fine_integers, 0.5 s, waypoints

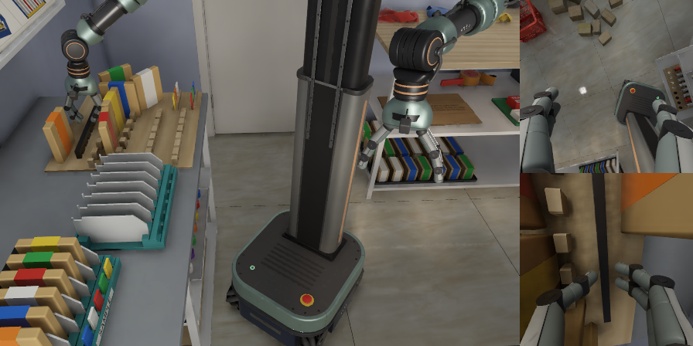R 318 -630 58, 9 -10 -99, 65 -75 14, 24, tips 0 -21 146, 12 20 147, -12 20 147. L 204 308 222, 16 16 -98, 21 -97 -12, 126, tips 0 75 145, 12 -74 147, -12 -74 147. Base. Camera 881 442 741, -62 -44 -65, -58 82 0
31814,-63037,5836,28231,10522,752,2351,0,-2077,14564,1151,1984,14676,-1152,1983,14656,20352,30757,22163,-29729,-3050,-2599,12610,0,7513,14545,1152,-7407,14654,-1151,-7407,14654,0,0,0

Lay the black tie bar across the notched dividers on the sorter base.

31822,-62875,3878,28237,10508,757,2323,0,-2086,14562,1152,1989,14649,-1151,1993,14651,20337,30757,22167,-29727,-3048,-2608,12610,0,7514,14545,1151,-7409,14653,-1152,-7409,14653,0,0,3
